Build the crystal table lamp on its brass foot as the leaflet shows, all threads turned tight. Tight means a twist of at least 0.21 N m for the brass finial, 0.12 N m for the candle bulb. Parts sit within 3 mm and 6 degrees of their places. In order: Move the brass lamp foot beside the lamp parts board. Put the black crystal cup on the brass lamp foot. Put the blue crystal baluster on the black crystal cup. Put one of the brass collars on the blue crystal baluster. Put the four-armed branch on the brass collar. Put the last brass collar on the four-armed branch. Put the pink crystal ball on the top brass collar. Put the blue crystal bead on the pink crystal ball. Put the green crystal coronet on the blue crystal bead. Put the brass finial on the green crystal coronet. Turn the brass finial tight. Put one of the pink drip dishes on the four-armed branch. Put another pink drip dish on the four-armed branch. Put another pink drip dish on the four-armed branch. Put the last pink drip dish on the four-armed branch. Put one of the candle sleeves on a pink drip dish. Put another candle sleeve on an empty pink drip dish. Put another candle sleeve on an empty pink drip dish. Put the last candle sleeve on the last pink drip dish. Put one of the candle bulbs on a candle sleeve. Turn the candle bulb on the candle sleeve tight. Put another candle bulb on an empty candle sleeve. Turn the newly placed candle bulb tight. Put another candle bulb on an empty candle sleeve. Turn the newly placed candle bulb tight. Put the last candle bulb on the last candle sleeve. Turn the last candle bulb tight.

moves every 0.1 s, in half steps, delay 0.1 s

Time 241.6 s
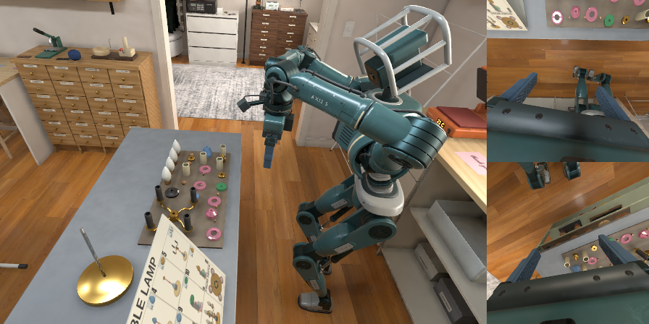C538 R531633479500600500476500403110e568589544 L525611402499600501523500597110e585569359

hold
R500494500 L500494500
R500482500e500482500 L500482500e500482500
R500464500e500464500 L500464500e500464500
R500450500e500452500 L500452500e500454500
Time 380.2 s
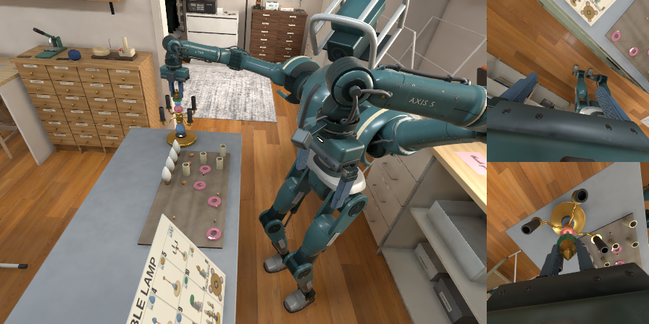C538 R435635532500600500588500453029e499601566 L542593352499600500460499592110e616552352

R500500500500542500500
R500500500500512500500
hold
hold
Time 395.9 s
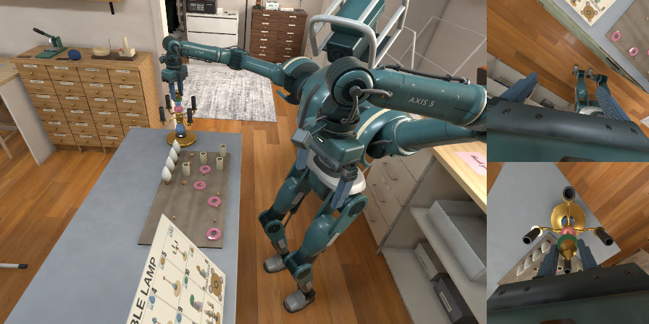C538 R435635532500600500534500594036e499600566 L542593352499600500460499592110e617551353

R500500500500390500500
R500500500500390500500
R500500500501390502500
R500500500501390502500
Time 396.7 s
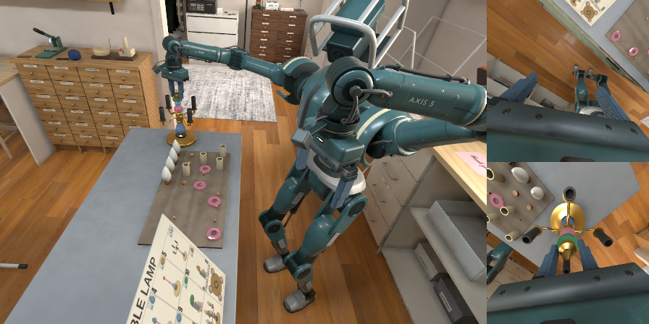C538 R435636532500600500405500532036e499600566 L542593352499600500460499592110e617551353

R500498500500390500500
R499500498500390500500
R500500500500390500500
R500500500500390500500
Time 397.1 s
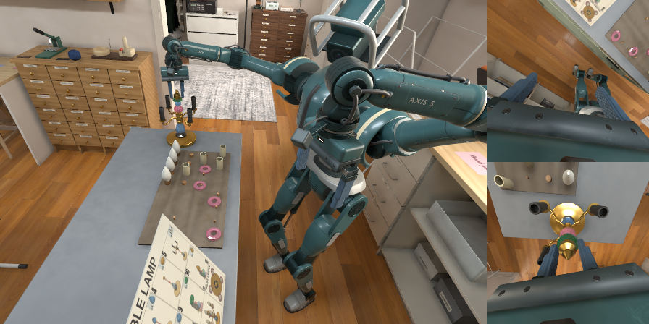C538 R435635532500600500411500454036e499600566 L542593352499600500460499592110e617552353

R500500500500392500500
R500500500500392500500
R500500500500390500500
R500500500500390500500
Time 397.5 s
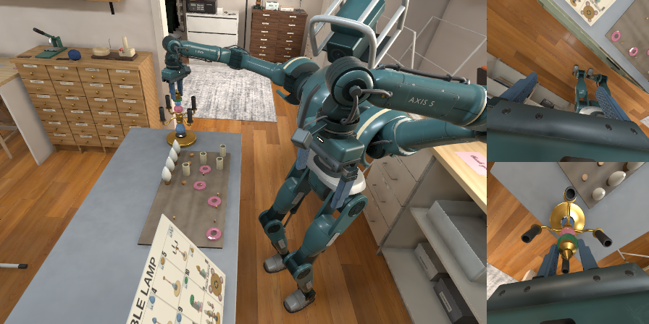C538 R435635532500600500470500405036e499600566 L542593352499600500460499592110e617552353

R500500500500396500500
R500500500500434500500
hold
hold
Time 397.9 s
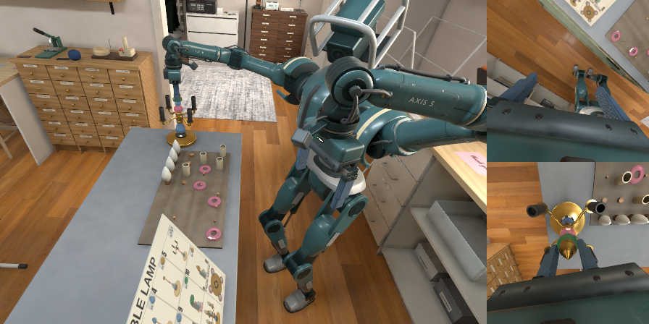C538 R435635532500600500519500402036e499600566 L542593352499600500460499592110e617552353

R500500500500500500493
hold
R500500500500500500493
hold
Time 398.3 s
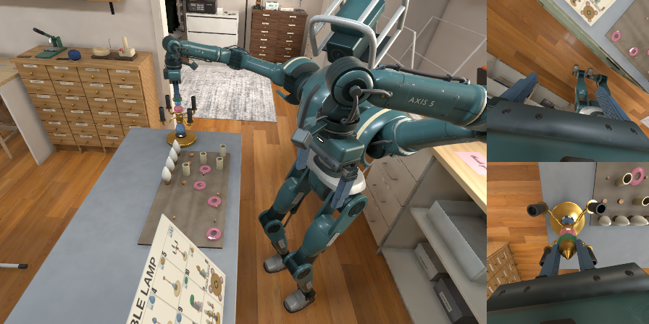C538 R435635532500600500519500402030e499600566 L542593352499600500460499592110e617552353

R500500500500508500500
R500500500500546500493e505494503
R500500500500584500500
R500500500500604500500
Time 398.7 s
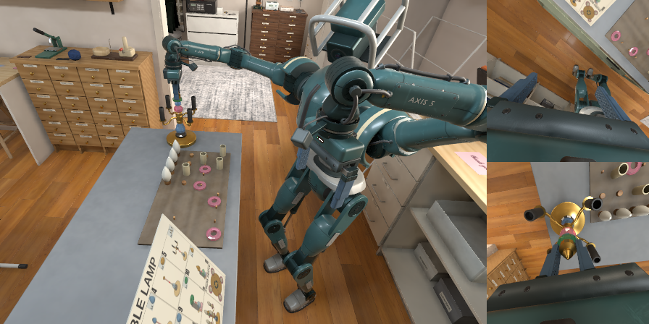C538 R435635532500600500488500401029e499599566 L542593352499600500460499592110e617551353

R500500500500608500500
R500500500500610500500
R500500500500612500500
R500500500500612500500
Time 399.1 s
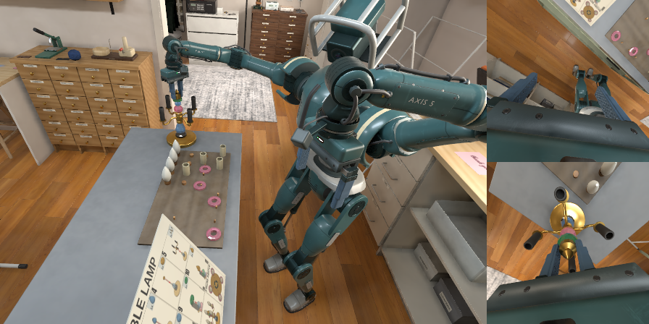C538 R435635532500600500421500438029e499600566 L542593352499600500460499592110e617551353

R500500500499610498500
R500500500499608498500
R499500498500610500500
R499500498500610500500
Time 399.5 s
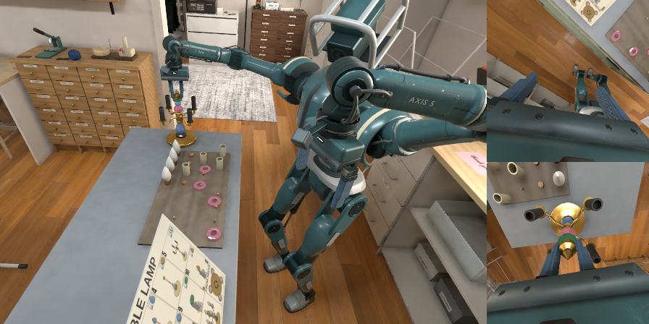C538 R435635532500600500401500513029e499600566 L542593352499600500460499592110e617551353

R499500498500610500500e503496500
R499500498499610498500
R499502498499610498500
R499500498499610498500
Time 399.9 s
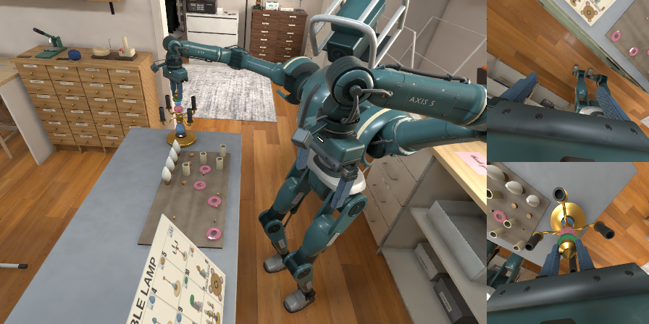C538 R435635532500600500440500580029e499600566 L542593352499600500460499592110e617551353

R499500498500610500500
R497500500500610500500
R497500500500610500500
R497500500500610500500
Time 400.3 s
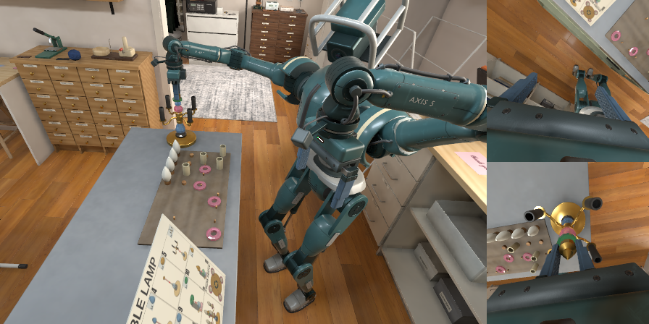C538 R435636532500600500516500599029e499601566 L542593352499600500460499592110e617551353

R497500500500610500500e503498500
R498500501500612500500
R498500501499610498500
R498500501499610498500
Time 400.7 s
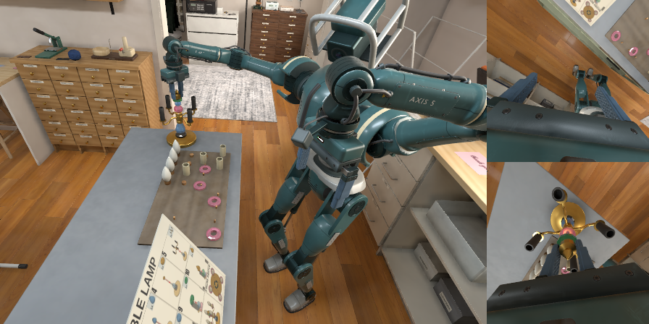C538 R435636532500600500581500558029e499601566 L542593352499600500460499592110e617551353

R498500501500612500500
R498500501500610500500
R498500501500604500500
R498500501500568500500
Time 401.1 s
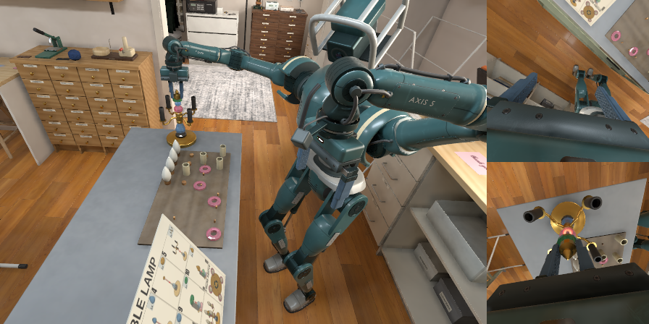C538 R435636532500600500599500484029e499601566 L542593352499600500460499592110e617551353

R500500500500528500500
hold
hold
R500500500500534500500e501494502 Le500502500
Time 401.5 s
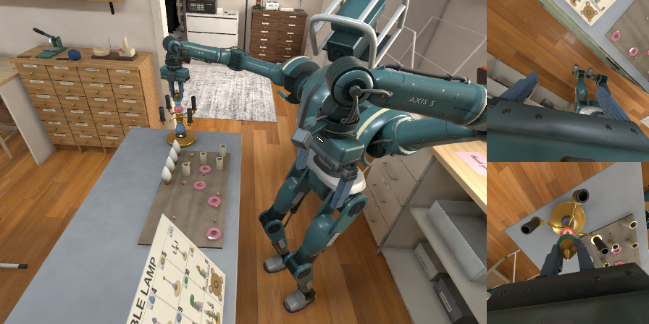C538 R435636532500600500596500473029e499601566 L542593352499600500460499592110e617551353

R500500500500562500500
R500500500500550500500
hold
hold
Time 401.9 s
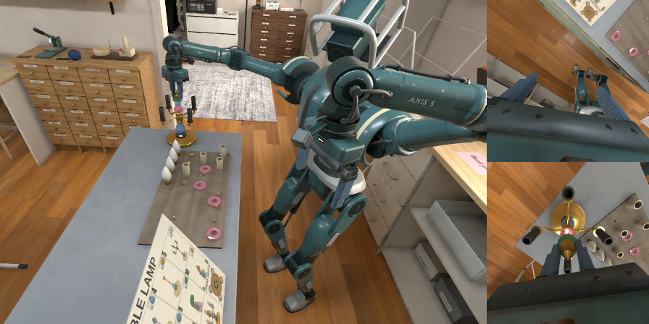C538 R435636532500600500584500446029e499601566 L542593352499600500460499592110e617551353

hold
R500500500500502500510
hold
hold
hold
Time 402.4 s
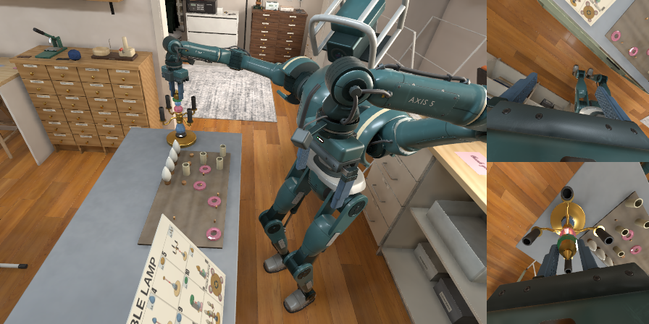C538 R435636532500600500584500445039e499601566 L542593352499600500460499592110e617551353

R500496500
R500490500
R499476498
R499460498
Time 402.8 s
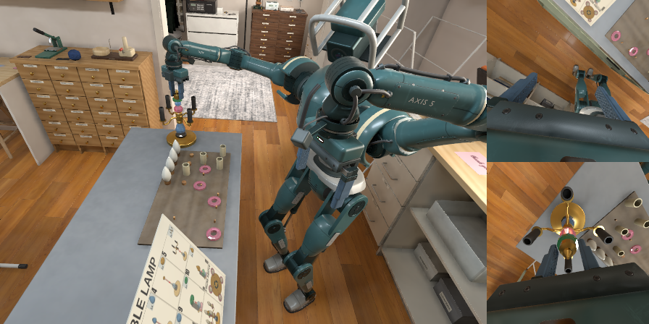C538 R435634532500600500584500445039e498600565 L542593352499600500460499592110e617551353

R498460488500494500503
R496478470500486500500
R496504451500476500505
R499526439500468500500
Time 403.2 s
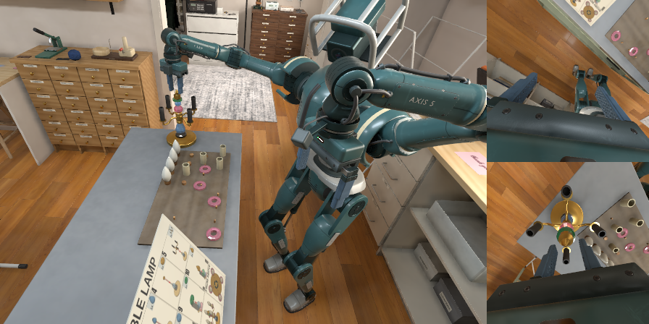C538 R434628528500600500587500451046e496598562 L542593352499600500460500592110e617551353

R506544432500464500500
R516554425500462500500
R526556421500464500506
R534558422500466500500
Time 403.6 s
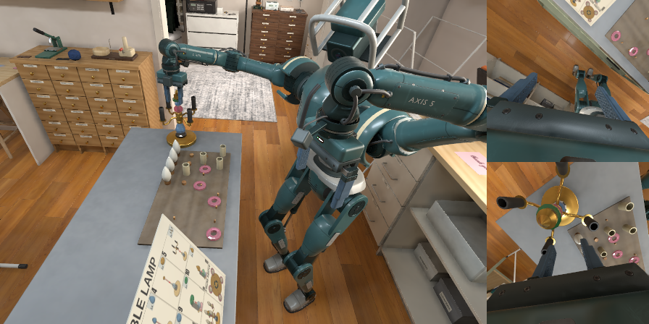C538 R437639511500600500598500478053e493602558 L542593352499600500460499592110e617551353

R542560426500468500500
R549560431500472500500
R553560433499474498504e496514493
R557560434499474498500e494518487
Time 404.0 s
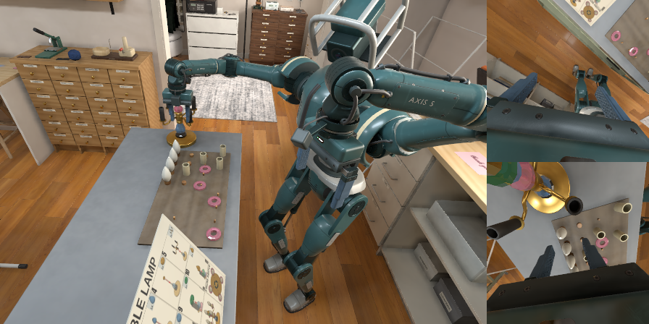C538 R446650498500600501600500498057e492607555 L542593352499600500460499592110e617552353

R559558436500476500500e494520487
R560560437500476500500e493524482
R560558440500476500500
R556554446499478498500
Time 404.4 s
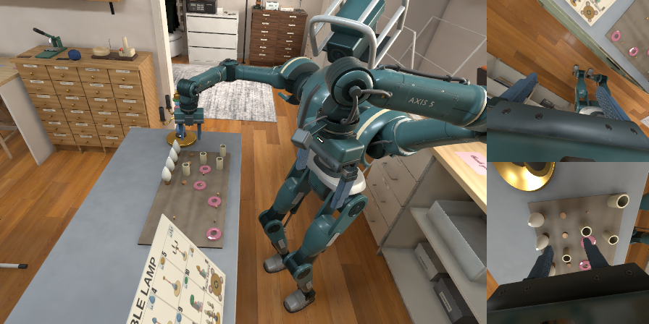C538 R458663484500600501599500516057e490612551 L542593352499600500460499592110e616551353

R551548455499482498503
R542540463500488500500
R530528473500494500500
R520520483500496500500
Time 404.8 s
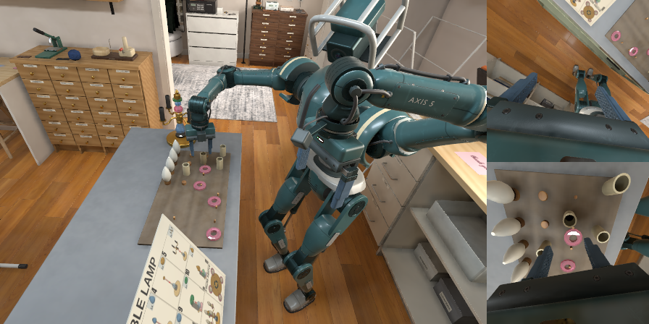C538 R468672475500600501596500527060e489616547 L542593352499600500460500592110e617551353

R509510492
R503504497
hold
R500500500
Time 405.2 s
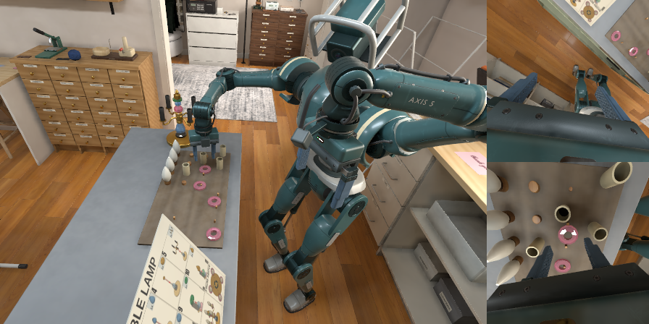C538 R470674474500600500596500528060e489617546 L542593352499600500460499592110e617551353

hold
R500504500
R500512500
R500528500
R500546500
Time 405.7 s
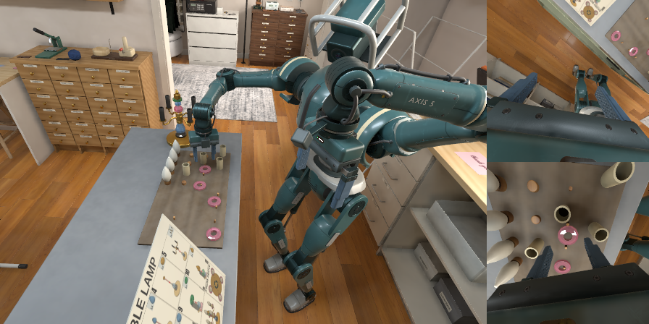C538 R470677474500600501596500528060e489618546 L542593352499600500460499592110e617552353

R500552500
R500550500
R498540501
R500530500
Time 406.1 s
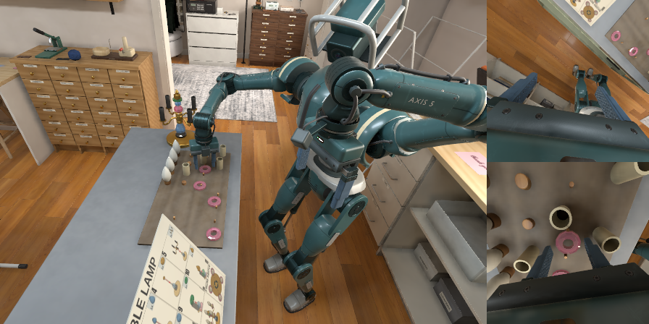C538 R470687474500600501596500528060e490622545 L542593352499600500460499592110e617552353

R500516500
hold
R500502500
R500500500500500500460
R500500500500498500460
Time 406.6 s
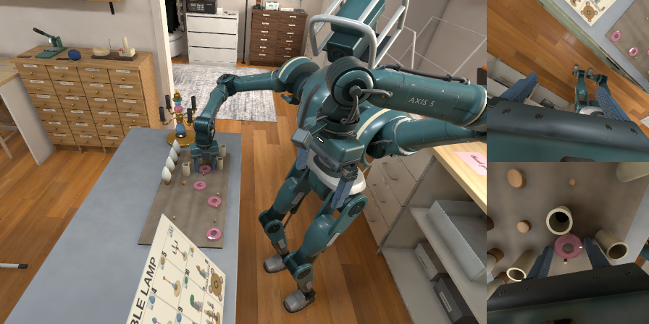C538 R470689474500600501596500528060e490623545 L542593352499600500460499592110e617552353

R500500500500498500460
R500500500498500501460
R500500500500500500490
R500500500499500498490
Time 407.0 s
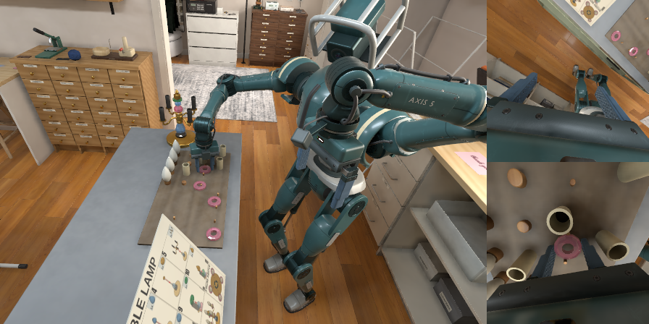C538 R470689474500600500596500529049e490623545 L542593352499600500460499592110e617551353

R500500500500500500490
hold
R500500500500500500500
hold
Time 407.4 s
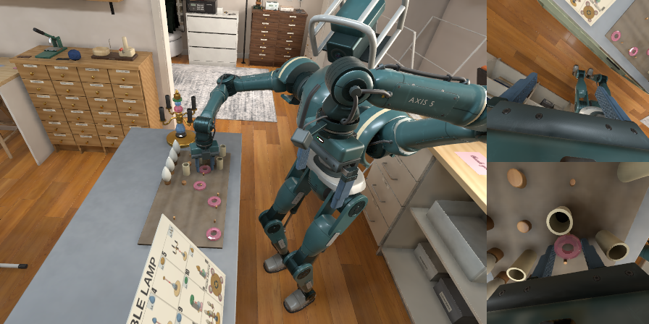C538 R470689474500600500596500529049e490623545 L542593352499600500460499592110e617552353

hold
R500492500
R500482500
R500464500
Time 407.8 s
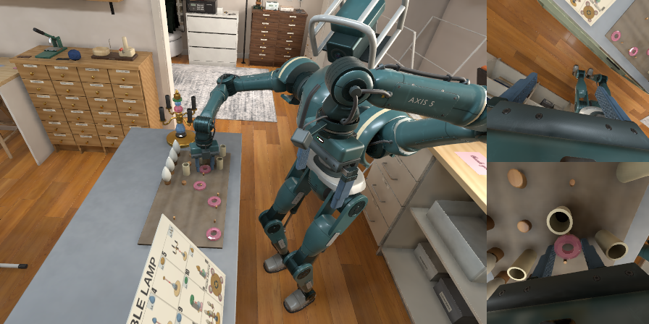C538 R470687474500600500596500529049e490622545 L542593352499600500460499592110e617552353

R500448503
R497426503
R489414506
R469414516500494500500
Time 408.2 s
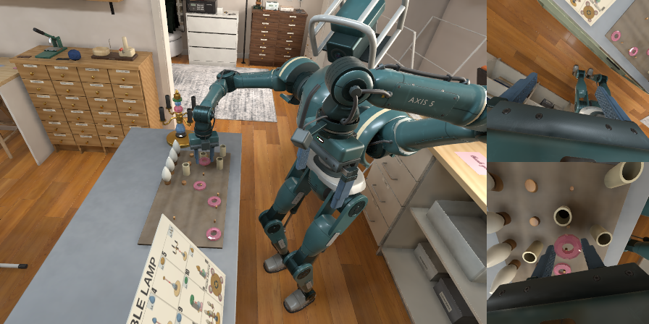C538 R469673474500600500596500529049e489617547 L542593352499600500460499592110e617551353

R446422529502488499500
R434428539502484499500e498460510
R431428542500480500500
R431428545500480500500
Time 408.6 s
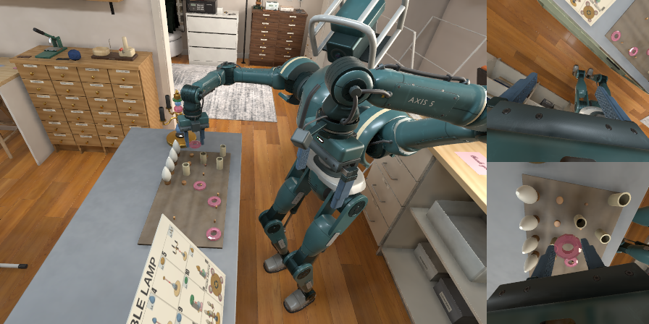C538 R456657482500600500592500539049e489609549 L542593352499600500460499592110e617551353

R431428545500480500500
R432430546501480502500
R435430546500480503500
R436430551500478500500
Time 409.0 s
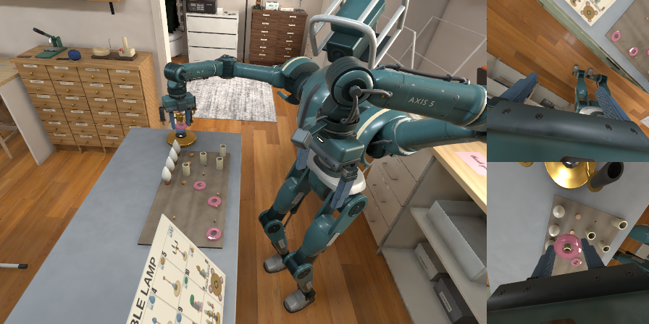C538 R440641493500600500584500554049e488603548 L542593352499600500460499592110e617551353

R437430555500476500500
R439434558501474502500
R443438563501472502500
R445446572501468502500
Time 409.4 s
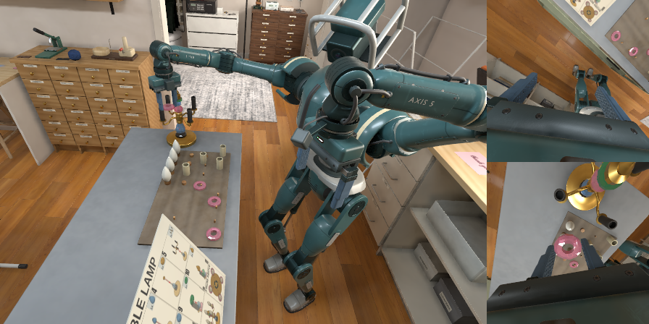C538 R429628504501600500574499567049e487596545 L542593352499600500460499592110e617551353

R449456579500466503500
R459476586500464503500
R472492588501462502500
R487508591501462502500
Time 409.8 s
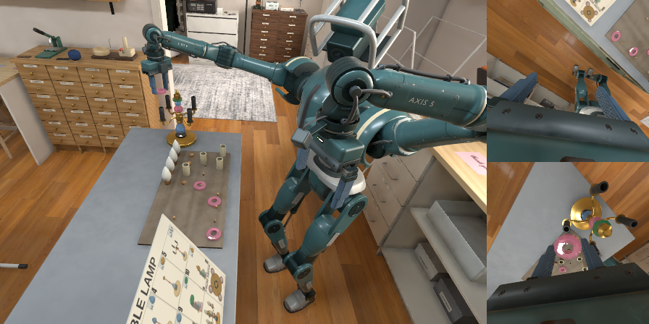C538 R421622521500600500554500584049e487592545 L542593352499600500460499592110e617551353

R500516591500462500500
R513528585500464500500
R522536573501468502500
R523542556501476502500
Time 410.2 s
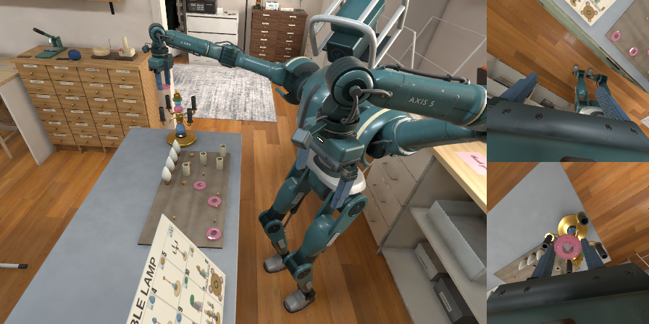C538 R423628539500600500531500595049e492595556 L542593352499600500460499592110e617551353

R519542539500486500500
R512534521499492498500
R506522511500496500500
R504510505500498500500
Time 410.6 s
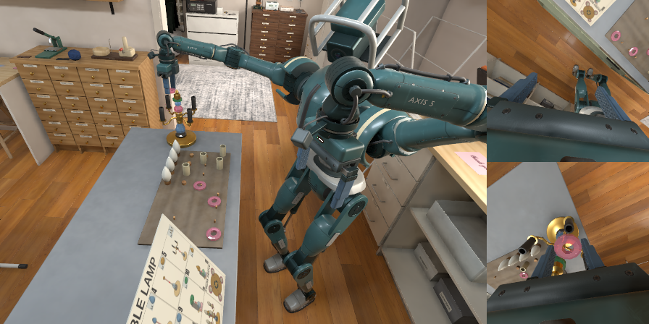C538 R426635545500600500524500597049e496598562 L542593352499600500460499592110e617551353

hold
hold
hold
R493502504
R485506507
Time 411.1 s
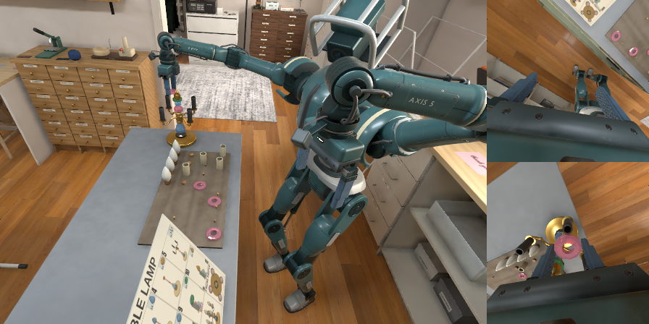C538 R426635545500600500523500597049e496598562 L542593352499600500460499592110e617551353

R475512510
R472518513
R479520509
R490520503
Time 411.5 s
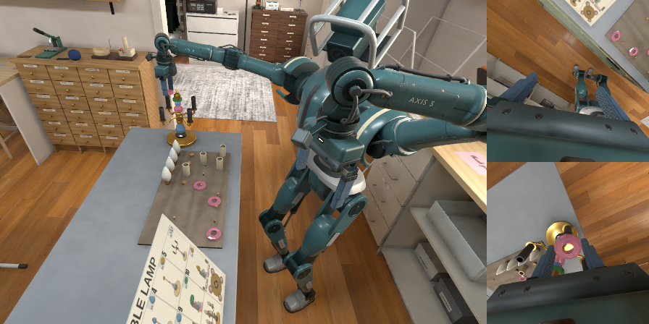C538 R421638547500600500523500597049e493598558 L542593352499600500460499592110e617551353

R496518501
R500516500
R500508500
hold
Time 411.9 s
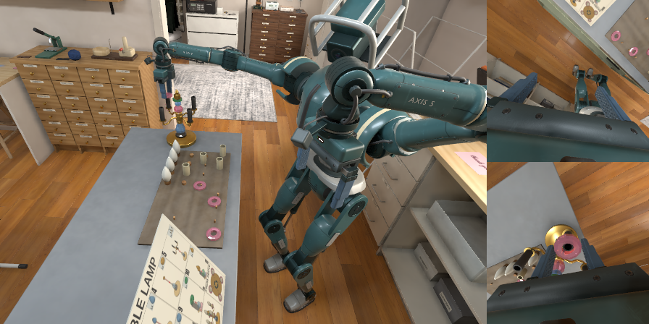C538 R420642548500600500523500597049e493600558 L542593352499600500460499592110e617551353

hold
hold
hold
R500508500
R500520500
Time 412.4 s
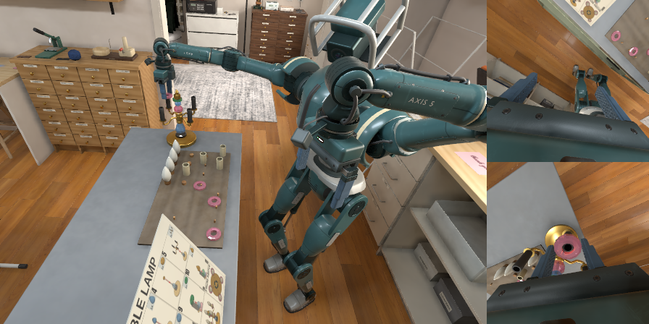C538 R420642548500600500523500597049e493600558 L542593352499600500460499592110e617551353

R500538500
R500548500
R500548500
R500538500
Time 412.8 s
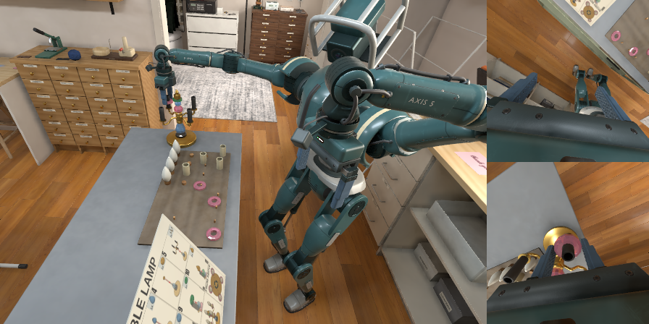C538 R420651548500600500523500597049e494603559 L542593352499600500460499592110e617551353

R500528500
R500520500
R500510500
hold
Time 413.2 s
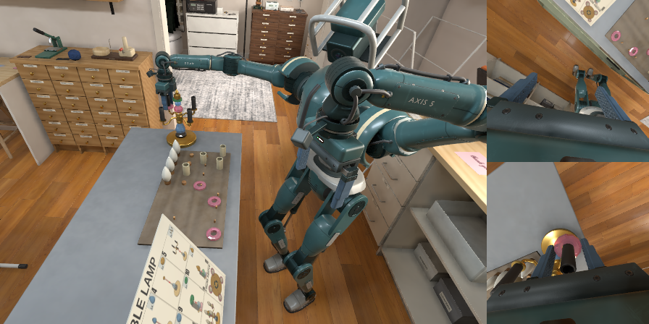C538 R420655548500600500523500597049e494605559 L542593352499600500460499592110e617551353

hold
R500502500500500500510
hold
hold
hold
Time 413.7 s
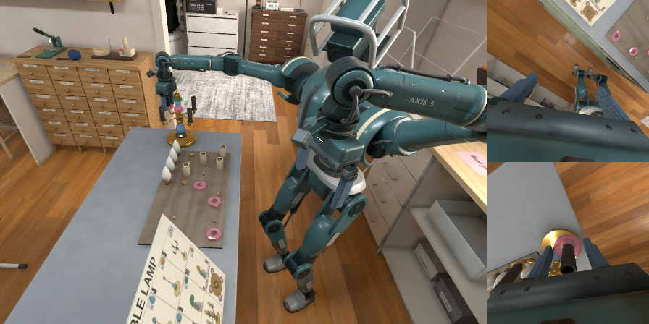C538 R420656548500600500523500597059e494605559 L542593352499600500460499592110e617551353

R500496500
R500488500
R500472500
R499454498
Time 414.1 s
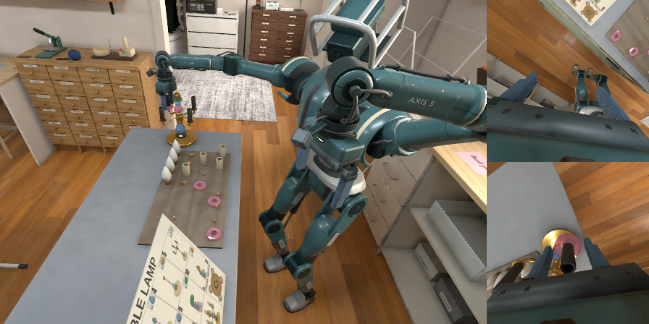C538 R420653548500600500523500597059e494604559 L542593352499600500460499592110e617551353

R500436490
R500422474500502500500
R499426449500506500500
R498442419500510500500
